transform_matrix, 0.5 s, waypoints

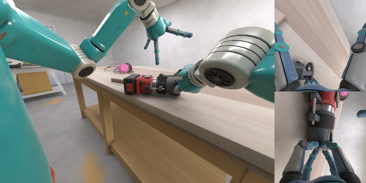R 501 206 1010, 68 60 -43, 68 -29 67, 18, tips 0 -14 122, 11 0 124, 0 17 122, -13 0 123. L 566 322 1150, 80 -5 -60, 60 15 79, 126, tips 0 105 99, 104 0 100, 0 -104 101, -104 0 100. Camera 141 67 1109, 65 68 -35, 72 -69 0
right matrix: -0.276 0.683 0.677 0.501 0.747 -0.291 0.598 0.206 0.605 0.670 -0.430 1.010; gripper: 0.018; thumb: 0.000 -0.014 0.122; index: 0.011 0.000 0.124; middle: 0.000 0.017 0.122; ring: -0.013 0.000 0.123
left matrix: -0.053 0.595 0.802 0.566 0.987 0.153 -0.048 0.322 -0.151 0.789 -0.596 1.150; gripper: 0.126; thumb: 0.000 0.105 0.099; index: 0.104 0.000 0.100; middle: 0.000 -0.104 0.101; ring: -0.104 0.000 0.100

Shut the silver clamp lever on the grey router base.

right matrix: -0.283 0.687 0.670 0.502 0.746 -0.281 0.603 0.206 0.603 0.670 -0.433 1.008; gripper: 0.003; thumb: 0.001 0.005 0.110; index: -0.029 0.001 0.083; middle: 0.004 -0.018 0.094; ring: 0.022 0.002 0.092
left matrix: -0.053 0.586 0.808 0.493 0.987 0.155 -0.048 0.320 -0.153 0.795 -0.587 1.177; index: 0.105 0.000 0.099; middle: 0.000 -0.106 0.099; ring: -0.105 0.000 0.099
